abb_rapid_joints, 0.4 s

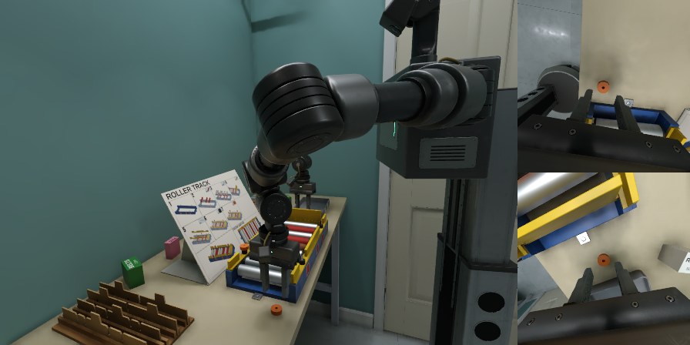R joints 90 42 -122 118 -61 -15 -87, 415 -291 68, 0 0 -100, 94 -35 0, 40. L joints 88 44 -119 113 -62 -13 50, 437 312 67, 1 0 -100, 96 -27 1, 40. Torso joints 852. Base. Camera 327 861 452, 24 -95 -18, -97 -23 -5
T_ROB_R: MoveAbsJ [89.6,41.5,-122.1,117.8,-60.6,-14.5,-87.0], vmax, fine, tool0;
T_ROB_R: g_MoveTo 40.0;
T_ROB_L: MoveAbsJ [88.4,44.1,-119.4,112.8,-61.6,-12.8,50.4], vmax, fine, tool0;
T_ROB_L: g_MoveTo 40.4;
Set_torso [852.1];
Set_base [0.0,0.0,0.0];

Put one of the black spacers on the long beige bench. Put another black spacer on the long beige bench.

T_ROB_R: MoveAbsJ [95.3,32.8,-118.4,128.7,-67.0,-11.7,-41.5], vmax, fine, tool0;
T_ROB_R: g_MoveTo 34.0;
T_ROB_L: MoveAbsJ [95.7,39.4,-118.1,122.1,-66.5,-8.9,38.9], vmax, fine, tool0;
T_ROB_L: g_MoveTo 34.4;
Set_torso [853.0];
Set_base [0.2,0.0,0.0];
